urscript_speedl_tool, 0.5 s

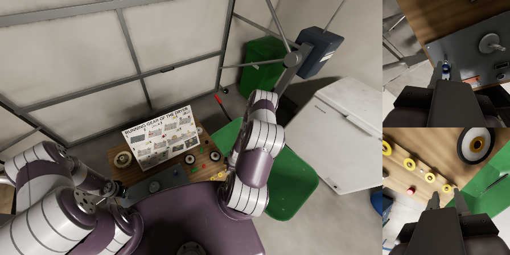R 226 854 304, 0 100 0, 25 0 97, 38. L -350 810 149, 3 100 4, 100 -2 -4, 21. Base. Camera 914, 0 81 58, 100 0 0

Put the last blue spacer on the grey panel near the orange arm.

speedl(in_tool([0.001, 0.001, 0.000, 0.00, 0.00, 0.00]), a=5) # right
rq_move(153) # right
speedl(in_tool([0.007, 0.004, -0.001, 0.18, -0.27, 0.00]), a=5) # left
rq_move(255) # left
set_base([0.000, 0.000, 0.000])
